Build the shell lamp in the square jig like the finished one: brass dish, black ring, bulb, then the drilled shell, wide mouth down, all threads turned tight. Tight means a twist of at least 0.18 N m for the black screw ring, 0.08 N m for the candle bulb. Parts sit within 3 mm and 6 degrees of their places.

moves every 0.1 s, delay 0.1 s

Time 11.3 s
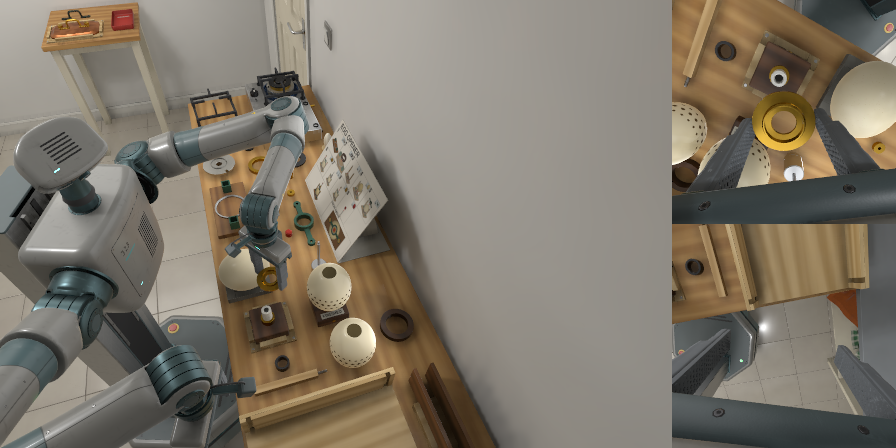C549 R449712305500600500498500400128e376645260 L459741403500600501422499563074e471671487

L488555483499511500500
L493548492499511500500
L496537497500510500500e505524494
L498521499500507500500e502512496
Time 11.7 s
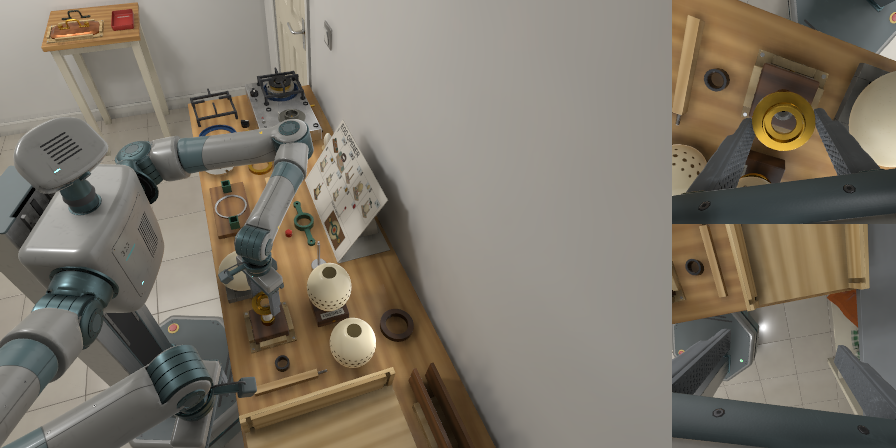C549 R449712305500600500498500400128e376645260 L457759398499600500431499572074e473683481

hold
hold
hold
hold
L499501502
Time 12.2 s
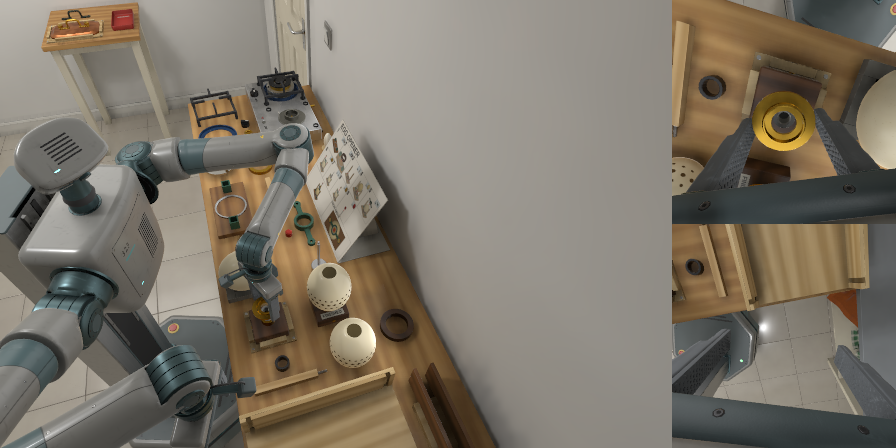C549 R449712305500600500498500400128e376645260 L456761398499600500433499574074e474684480

L498504501499500499500
L498509501
L498513501
L499518501
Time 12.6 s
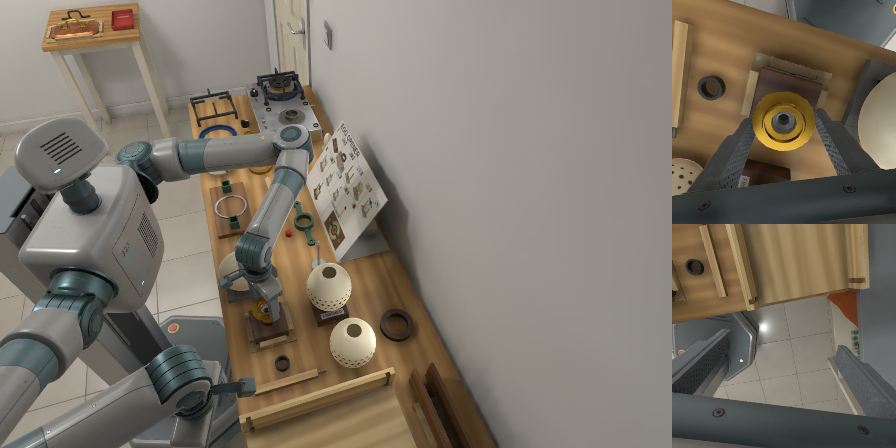C549 R449712305500600500498500400128e376645260 L456764398500600500433500574074e474685480

L499520501
L499520501
L499518501
L499514501
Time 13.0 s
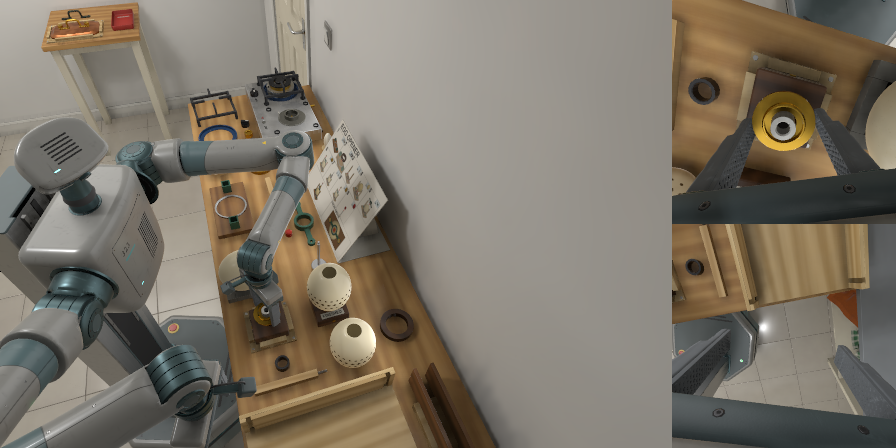C549 R449712305500600500498500400128e376646260 L456771398500600500433500574074e474690480

L499509501
L499505501
hold
hold
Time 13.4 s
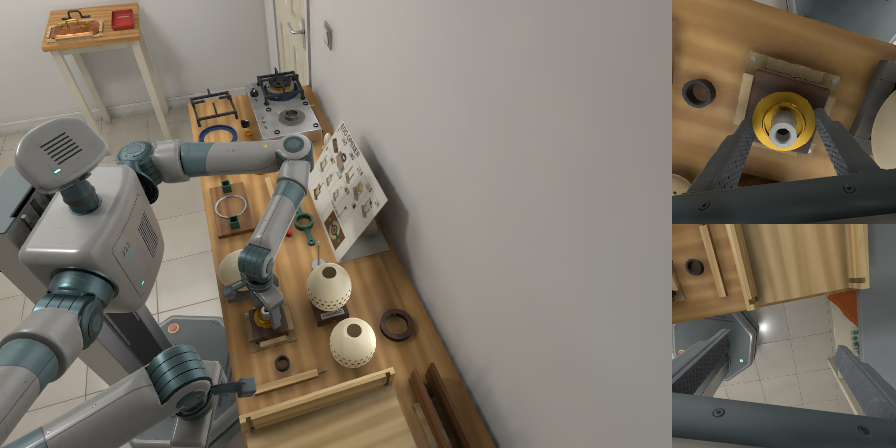C549 R449712305500600500498500400128e376645260 L456774398500600500433500574074e474692480

L499500501500500500512
hold
L499499501
hold
L499497501
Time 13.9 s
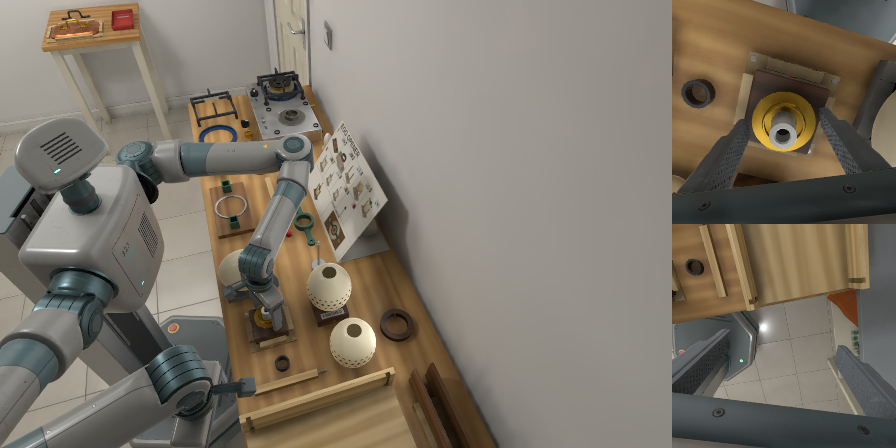C549 R449712305500600500498500400128e376646260 L456774398500600500433500574086e474692480

L499489501
L499479501
L500463499500498500500
L501454495500495500500
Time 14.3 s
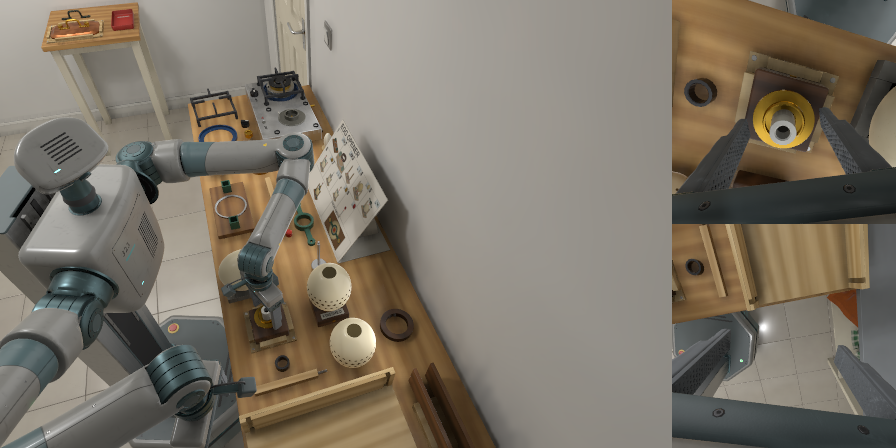C549 R449712305500600500498500400128e376646260 L456770398500600500433500574086e474689480

L508458480500493500500
L514471464500493500500
L520491450500493500500
L522507446500493500500e499506449
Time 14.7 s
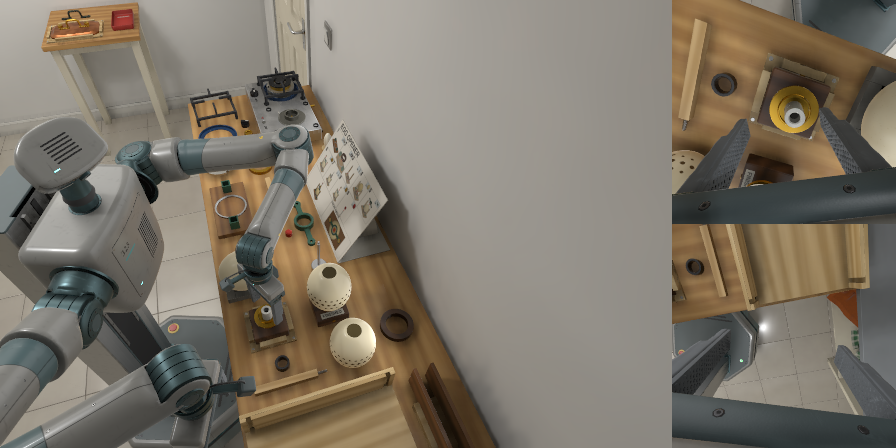C549 R449712305500600500498500400128e376645260 L459757390500600500428500569086e474682471

L520525450500492500500e498516450
L517538457499492499500
L512548469499492499500
L509550480499493499500
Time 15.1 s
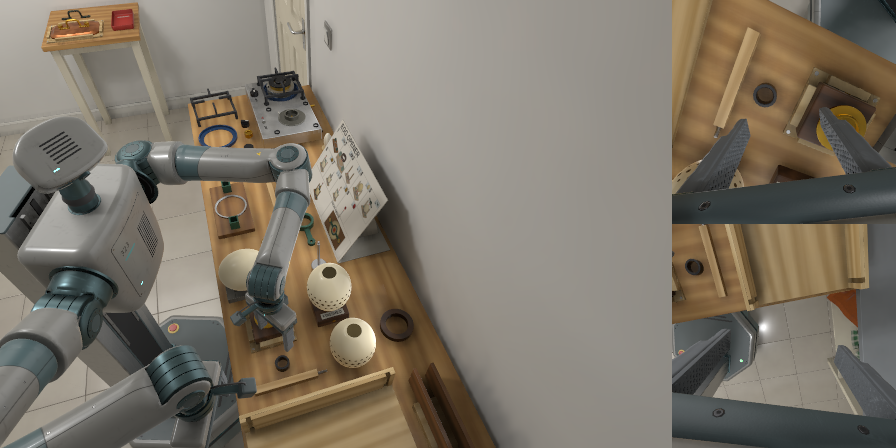C549 R449712305500600500498500400128e377645260 L467766373499600501422499562086e473689456

L504545490499493499500
L501535496499493499500
L499520499
hold
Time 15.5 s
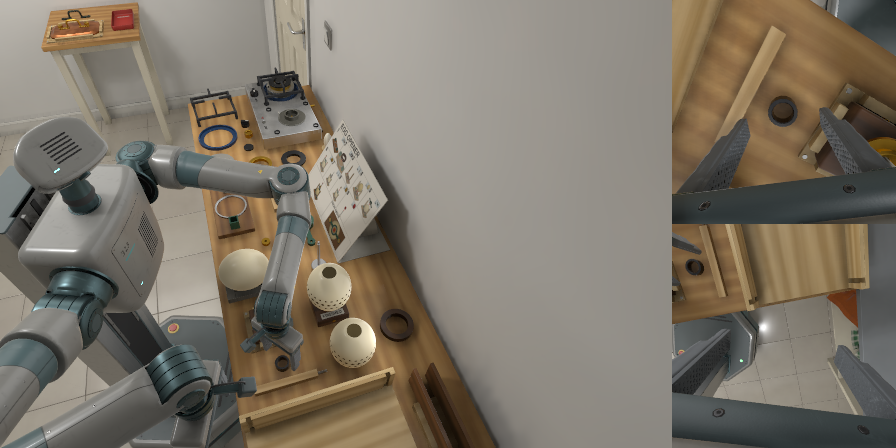C549 R449712305500600500498500400128e376645260 L468780369500600500417500555086e473698452

L499502501
hold
hold
hold
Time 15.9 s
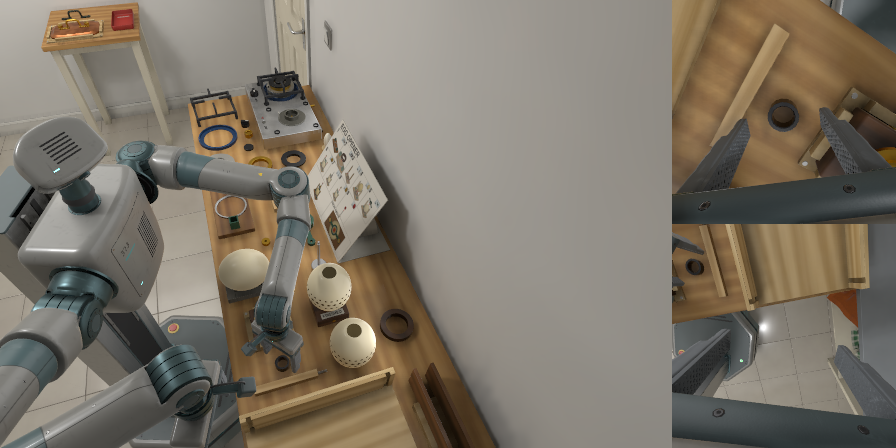C549 R449712305500600500498500400128e376645260 L468782369500600500416500554086e473698452

hold
L499499500500499500472
hold
hold
L499501500
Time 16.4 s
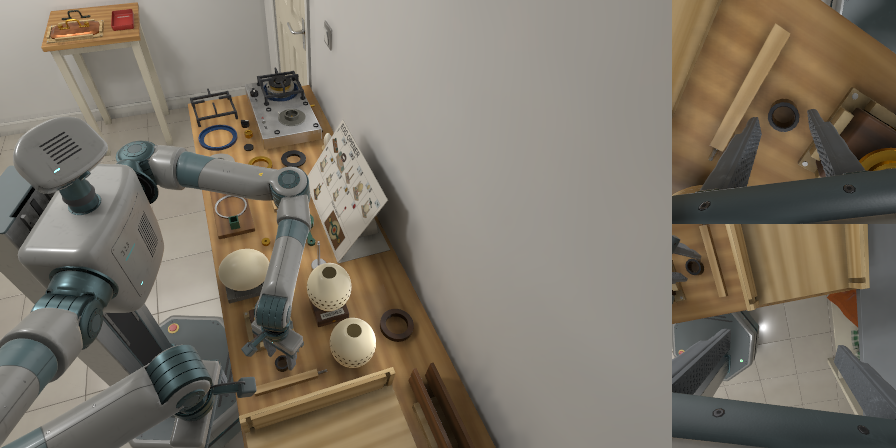C549 R449712305500600500498500400128e376645260 L468782368500600500416500554058e473698452

L499506500
L499511501
L499513501
L499512501
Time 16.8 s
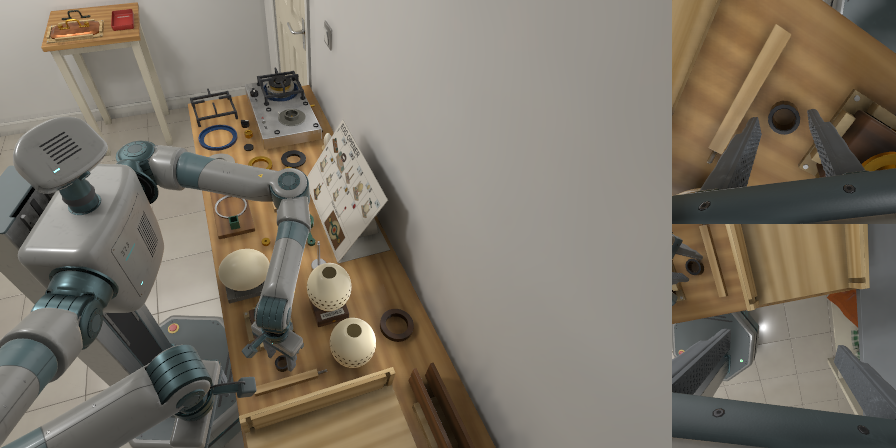C549 R449712305500600500498500400128e376645260 L468784368500600500416500554058e472701452

L499507501
L499503501
hold
hold
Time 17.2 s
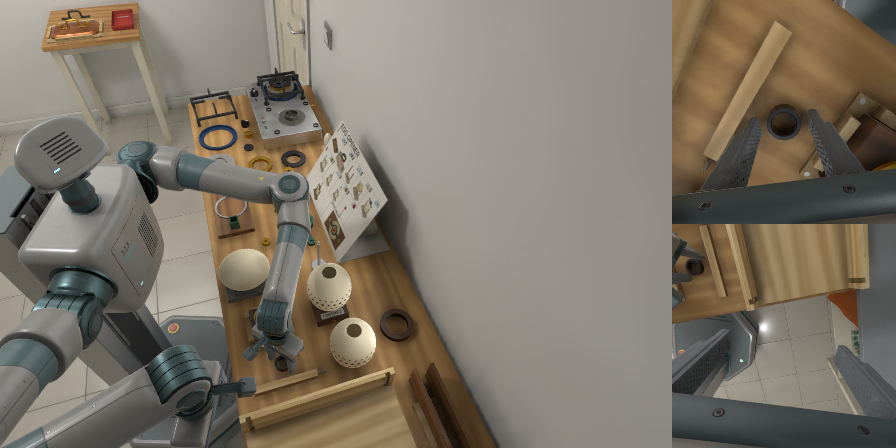C549 R449712305500600500498500400128e376645260 L468787368500600500416500554058e472702452

L499499501500500500475
hold
hold
hold
L499493501500502499500e500492499
